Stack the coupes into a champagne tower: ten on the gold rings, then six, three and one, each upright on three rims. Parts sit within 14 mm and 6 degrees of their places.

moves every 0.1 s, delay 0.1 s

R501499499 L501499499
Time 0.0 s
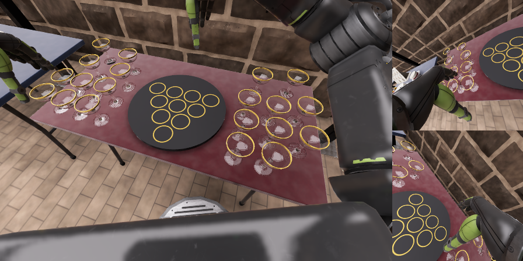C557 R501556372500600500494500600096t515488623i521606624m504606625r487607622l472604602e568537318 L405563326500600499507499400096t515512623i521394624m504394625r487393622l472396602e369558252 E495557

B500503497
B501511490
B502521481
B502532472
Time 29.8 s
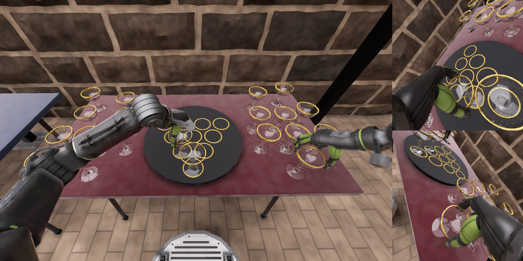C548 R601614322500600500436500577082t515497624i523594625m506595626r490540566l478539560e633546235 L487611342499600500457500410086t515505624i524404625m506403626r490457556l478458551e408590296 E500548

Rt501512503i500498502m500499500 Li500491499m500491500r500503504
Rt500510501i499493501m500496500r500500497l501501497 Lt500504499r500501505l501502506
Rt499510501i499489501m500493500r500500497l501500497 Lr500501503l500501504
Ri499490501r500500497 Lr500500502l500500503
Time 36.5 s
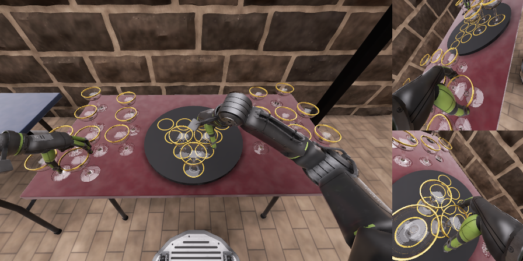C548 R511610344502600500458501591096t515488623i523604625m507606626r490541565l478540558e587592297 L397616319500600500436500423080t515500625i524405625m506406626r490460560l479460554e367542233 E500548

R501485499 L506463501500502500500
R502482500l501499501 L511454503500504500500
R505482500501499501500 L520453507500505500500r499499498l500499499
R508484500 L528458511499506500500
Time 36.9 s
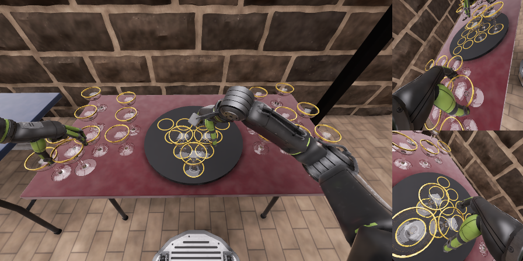C548 R511605344501600500458501591096t515488623i523605625m507606626r490540566l478539560e586589299 L399601320500600500433500426080t515501625i524405625m506406626r490459558l479460552e367541231 E500548

R513487501500499500500 L535464515499506500500
R517491501499498500500 L538468517500505499500r500498499l500499499
R522495502500498500500 L542474518500506499500e511550558
R526497502500498500500 L544478519500506500500e518536561
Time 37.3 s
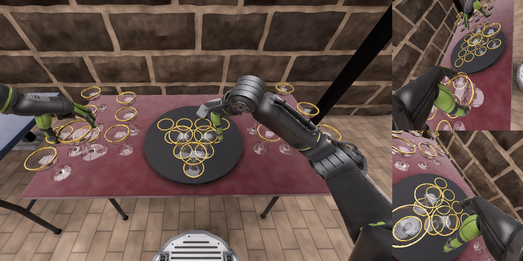C548 R516599344501600500456500590096t515488623i523605625m507606626r490540566l479539560e590587298 L413585327501600500427500432080t515501625i524405625m506406626r490458556l478459551e367558246 E500548

R528499502500498500500 L547482519500506500500e522522558
R529499502500498500500 L548485519500507500500
R528500501500498500500 L547488519500507500500
R528499502500498501500 L548491519501507500500
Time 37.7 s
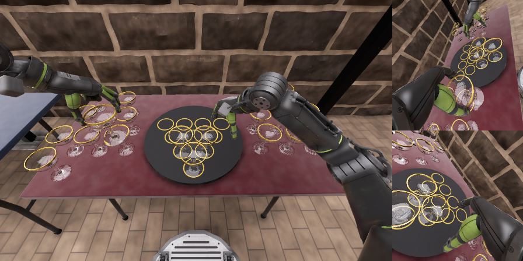C548 R528599345501600500453500588096t515488623i523605625m507606626r490540566l479539560e599586293 L433577335500600499421500439080t515501625i524405625m506406626r490457556l478458551e377569272 E500548

R528500502500498501500 L548494520501507500500
R528500502500497500500 L548495520500507500500
R528500502500497500500 L549497520500507499500
R529499502500498500500 L549498520501507499500
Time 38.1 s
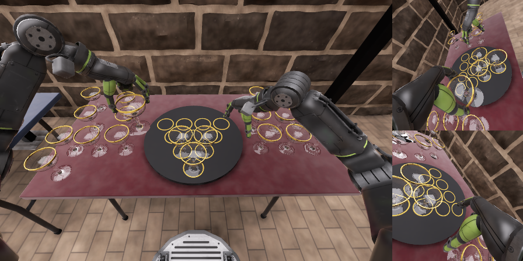C548 R539599346500600500450500587096t515488623i523605625m507606626r490540566l479539560e607584286 L454574345500600499414499448080t515501625i524405625m506406626r490457556l478458551e391570291 E500548

R528499502500498500500 L548498520501506500500
R527500502500498500500 L548498520501506500500
R527501502500498500500 L547500520500506499500
R528501502500498500500e514492485 L547504520500506499500
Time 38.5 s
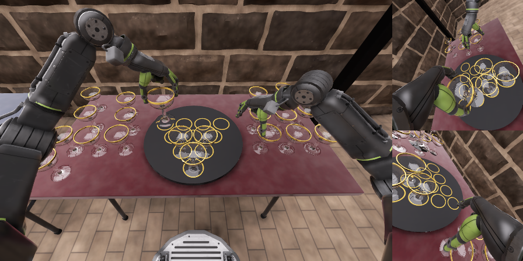C548 R552599347500600500447500585096t515488623i523605625m507606626r490540566l479539560e614582279 L475574354500600500410500457080t515501625i524405625m506406626r490457556l478458551e407568304 E500548

R527503502500498500500 L543511518501506500500
R526505502501498500500 L537519516501506500500
R523508501501498500500 L526531511501505499500
R520510501500498500500 L514540506501505499500
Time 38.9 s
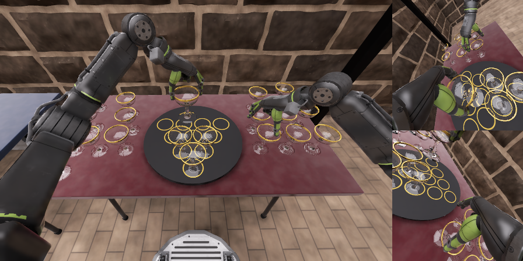C548 R564601349500600501444499583096t515488623i523605625m507606626r490540566l479539560e619580272 L495580362500600499406499466080t515501625i524405625m506406626r490457556l478458551e424567311 E500548

R515509501 L504545502501505499500
R511508501500499500500 L500544500500504500500
R508506500 L499535499500503500500
R506504500 L500523499
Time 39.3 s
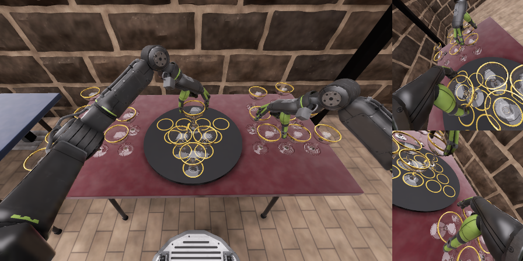C548 R572606349500600500442500582096t515488623i523605625m507606626r490540566l479539560e622580267 L499599364500600499404500473080t515501625i524405625m506406626r490457556l478458551e427577309 E500548

R503501499 L499511499
hold
hold
R499499499
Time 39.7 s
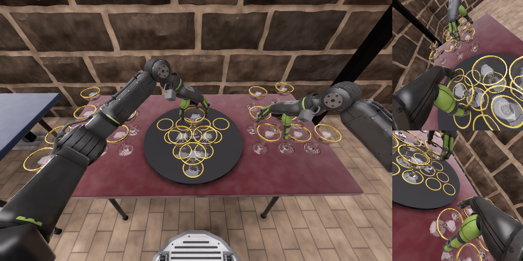C548 R573607349500600500442499582096t515488623i523605625m507606626r490540566l479539560e622580266 L499606364500600500403500474080t515501625i524405625m506406626r490457556l478458551e427581308 E500548

hold
hold
R498499499 L498498498
L497498498
Lt500485501i501509501m499507500
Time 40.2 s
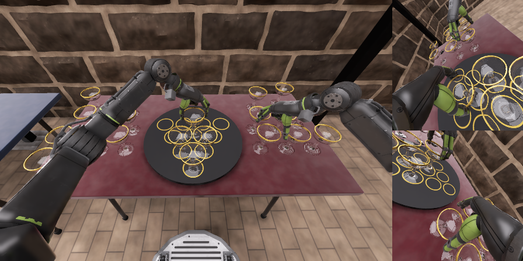C548 R573607349500600500442499582096t515488623i523605625m507606626r490540566l479539560e622580266 L499606364500600500403500474080t515501625i524405625m506406626r490457556l478458551e426581308 E500548

hold
hold
R499504499 L499503498501501500500
R499510499 L498507496502501500500e494503497
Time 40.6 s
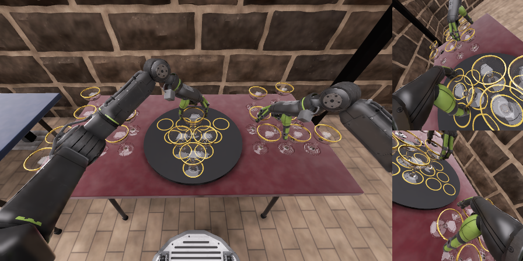C548 R573607349500600500442500582096t515488623i523605625m507606626r490540566l479539560e622580267 L498606364500600500403500474080t515501625i525405625m506406626r490457556l478458551e426581307 E500548

R499513499 L497509496502500500500
R499511499 L498508497502500500500
R499508499 L499506498502500500500
R499504500 L499503499
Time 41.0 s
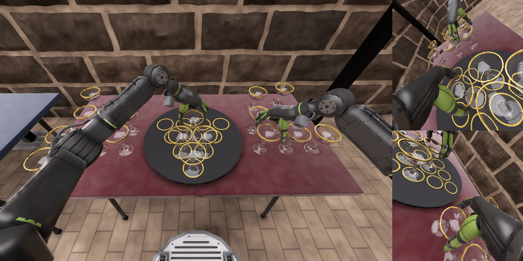C548 R573613349500600500442500582096t515488623i523605625m507606626r490540566l479539560e622582265 L498610363500600502403501475080t515501625i525405625m506406626r490457556l478458551e424583306 E500548

R499501499
R499500499 L499499499
hold
hold
Rt500505502i500494501m500494500 Lt501489501i499507501m500505500
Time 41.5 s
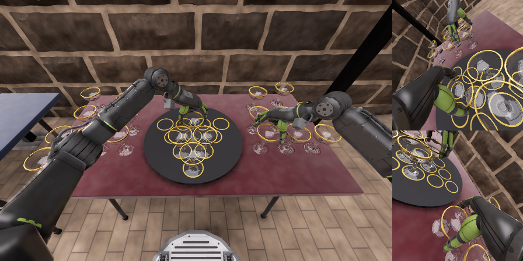C548 R573614350500600500442500582096t515488623i523605625m507606626r490540566l479539560e622582265 L498611363500600503403501475080t515500625i525405625m506406626r490457556l478458551e424584306 E500548

Rt500512502i500487501m500488500 Lt500496500i500502500m500502500
Rt500511501 Lt500501500i500499500m500499500
Rt500507501i500500499m500501500 Lt500503500i500497500m500497500
Rt500504501i500506500m500503500r500500499l500500499 L499499499t500505500i500497500m500495500
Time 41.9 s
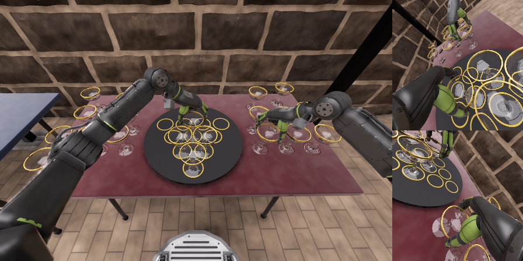C548 R573614350500600500442500582084t515496624i524594626m507595626r490540566l479539560e622582265 L498611363500600503403501475083t514502624i525404625m506405626r490457556l478458551e423584306 E500548

Rt500508502i500502501m499500500r500500497l500500497 Lt501510499i500490499m500488500r500502504l500502504
Rt500510502i499495502m500495500l501500497 Li499492499m500490500r500501503l500501503
Rt500507501i499491502r500500497 Lr500502507l501502506
Rt500510501i499491502m500495500r500500497l501501497 Lt500501500m500499499r500501504
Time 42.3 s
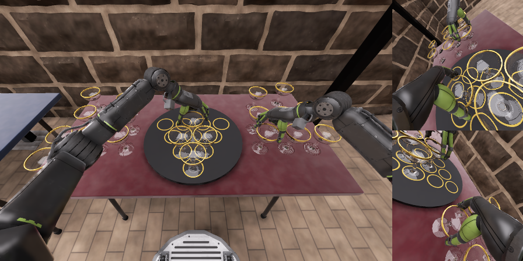C548 R573614350500600501442499582084t515499625i524599626m506597626r490540563l479539557e622582265 L498611363500600503403501475096t515512623i524394624m506394626r490458559l478460554e424584306 E500548

Rt500511501 Lr500500504l500500503
Rr500500497 Lr500500502l500500502
Rt501511501i499492501m500496500r500500497l500500498 Lr500500502l500500502
hold
Rr500501497l500500498 Lr500500502
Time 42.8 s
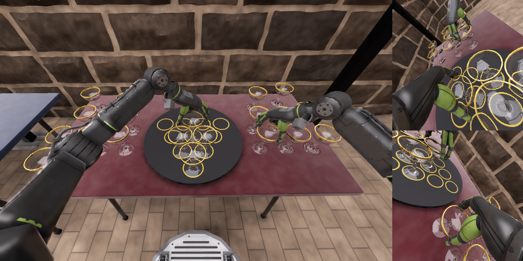C548 R573614350500600500442499582083t515499625i524598627m506596626r490540560l479540554e622582265 L498611363500600503403501475096t515512623i524394624m506394625r490459564l478461558e424584306 E500548

R499498499 L499497499r500501501
R499494499 L499488499r500501501
R499490499t500511501m500496500r499501499l500501499 L498477499
R499486499500501500500 L491473496499499499500
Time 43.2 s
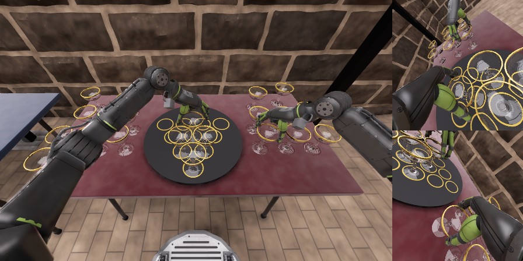C548 R573614349500600500442500582082t516499625i523597626m506595626r491541557l479540552e622582265 L498609363500600503403501475096t515512623i524394624m506394625r490460566l478461559e423583306 E500548

R498483500 L480475492499497500500
R496479501500501500500r500502499l500501499 L465485488500496500500
R492479501 L455494484500495500500
R488481502500501499500 L449499482499495500500
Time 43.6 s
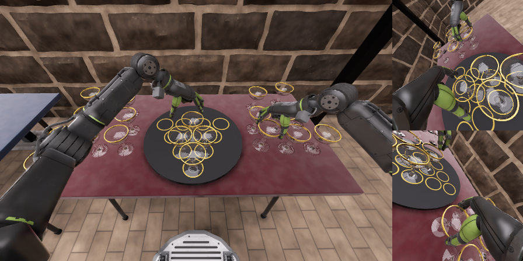C548 R572607350500600500443500582082t515499625i523597626m506595626r490542556l478541551e621580267 L489599360500600503404501471096t515512623i524394624m506394625r490460566l478461559e416580305 E500548

R484483503500502499500 L449499482499495500500
R481486505500502500500 L449500482499494500500
R478489506500502500500 L449500482500494500500
R477492507500503500500 L449500483500494500500
